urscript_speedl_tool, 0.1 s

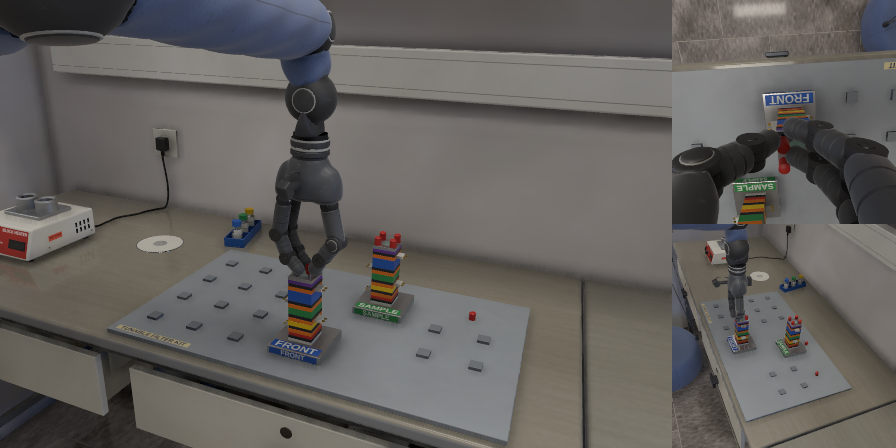R -37 368 823, -1 100 1, -87 -2 49, 3, tips 0 -15 177, 15 8 177, -15 13 179. Base. Camera 552, 1 34 94, 100 -2 0

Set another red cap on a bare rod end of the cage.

speedl(in_tool([-0.005, 0.000, 0.019, 0.00, 0.00, 0.00]), a=5)
rq_move(255)
set_thumb([0.000, 0.000, 0.000])
set_index([0.000, 0.000, 0.000])
set_middle([0.000, 0.000, 0.000])
set_base([0.000, 0.000, 0.00])
